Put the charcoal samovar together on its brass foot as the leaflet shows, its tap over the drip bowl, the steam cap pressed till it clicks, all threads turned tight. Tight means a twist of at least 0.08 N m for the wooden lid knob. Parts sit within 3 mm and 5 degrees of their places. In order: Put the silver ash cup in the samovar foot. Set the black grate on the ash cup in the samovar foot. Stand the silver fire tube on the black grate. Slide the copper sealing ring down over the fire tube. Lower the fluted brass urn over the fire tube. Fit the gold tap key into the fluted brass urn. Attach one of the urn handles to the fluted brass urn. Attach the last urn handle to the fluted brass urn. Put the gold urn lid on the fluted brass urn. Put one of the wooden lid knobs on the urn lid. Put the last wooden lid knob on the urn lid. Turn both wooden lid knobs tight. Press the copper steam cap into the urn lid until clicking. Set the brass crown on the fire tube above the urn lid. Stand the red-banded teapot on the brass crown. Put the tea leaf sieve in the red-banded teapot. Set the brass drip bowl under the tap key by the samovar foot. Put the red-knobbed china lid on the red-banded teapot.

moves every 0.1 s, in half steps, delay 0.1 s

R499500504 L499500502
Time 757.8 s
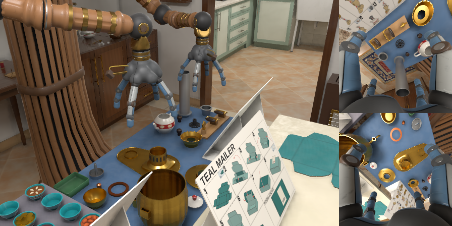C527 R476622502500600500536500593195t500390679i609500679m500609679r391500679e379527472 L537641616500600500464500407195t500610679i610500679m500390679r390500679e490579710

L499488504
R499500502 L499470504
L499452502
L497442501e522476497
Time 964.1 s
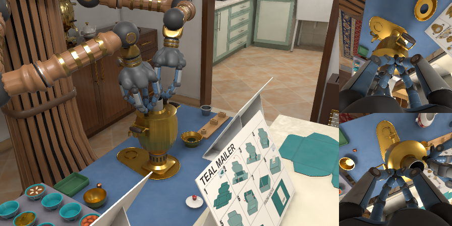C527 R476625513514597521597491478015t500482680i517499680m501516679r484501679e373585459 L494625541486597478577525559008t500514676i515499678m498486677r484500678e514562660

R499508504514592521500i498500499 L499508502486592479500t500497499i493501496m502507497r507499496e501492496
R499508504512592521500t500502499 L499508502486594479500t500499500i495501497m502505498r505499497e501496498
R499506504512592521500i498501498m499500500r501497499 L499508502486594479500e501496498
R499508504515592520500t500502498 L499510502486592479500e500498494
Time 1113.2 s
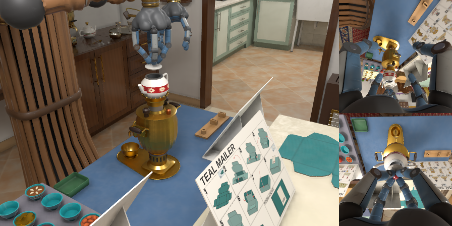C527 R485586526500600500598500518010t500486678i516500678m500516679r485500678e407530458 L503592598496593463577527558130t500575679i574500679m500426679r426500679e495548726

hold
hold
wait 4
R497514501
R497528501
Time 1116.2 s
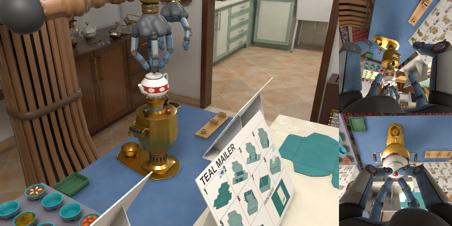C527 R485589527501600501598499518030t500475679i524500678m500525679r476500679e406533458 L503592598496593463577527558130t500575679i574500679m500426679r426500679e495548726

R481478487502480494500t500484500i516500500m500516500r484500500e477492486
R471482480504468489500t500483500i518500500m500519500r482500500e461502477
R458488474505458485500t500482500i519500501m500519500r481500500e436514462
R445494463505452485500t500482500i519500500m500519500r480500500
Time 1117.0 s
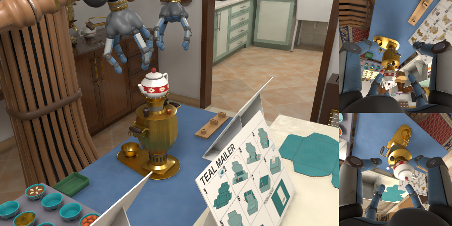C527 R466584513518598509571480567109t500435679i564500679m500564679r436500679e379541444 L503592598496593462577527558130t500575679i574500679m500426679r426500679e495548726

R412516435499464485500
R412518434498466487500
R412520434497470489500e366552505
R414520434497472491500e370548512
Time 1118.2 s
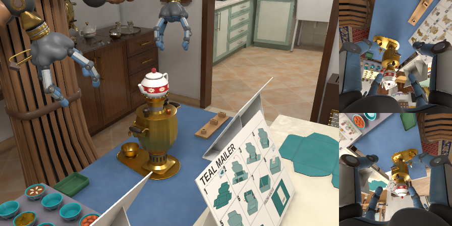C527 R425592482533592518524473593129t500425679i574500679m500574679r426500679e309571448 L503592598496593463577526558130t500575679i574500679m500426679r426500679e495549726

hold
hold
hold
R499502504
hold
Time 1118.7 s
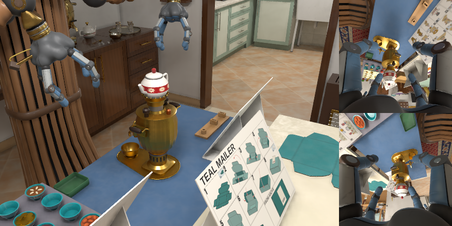C527 R426592482533593518525473593129t500425679i574500679m500574679r426500679e310571448 L503592598496593463577526558130t500575679i574500679m500426679r426500679e495548726

hold
hold
hold
hold
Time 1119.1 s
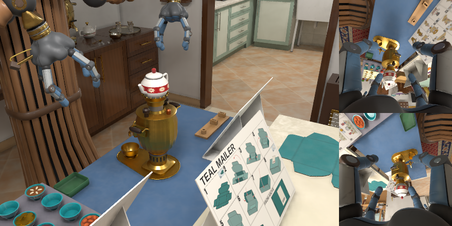C527 R426592482533593518525473593129t500425679i574500679m500574679r426500679e310571448 L503592598496593463577526558130t500575679i574500679m500426679r426500679e495548726

hold
R497502501
hold
hold
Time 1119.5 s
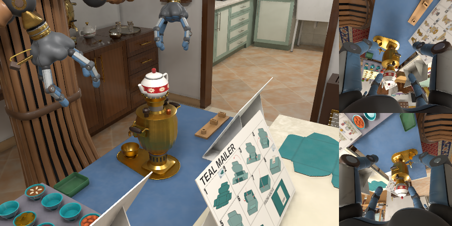C527 R426592482533593518525473593129t500425679i574500679m500574679r426500679e310571448 L503592598496593463577526558130t500575679i574500679m500426679r426500679e495548726

done
